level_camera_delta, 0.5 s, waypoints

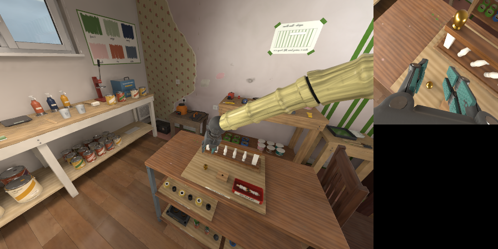R 130 485 597, -6 91 41, 99 10 -8, 47. Camera 1408, 0 47 88, 100 0 0

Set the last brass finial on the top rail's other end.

R488547437503493498500
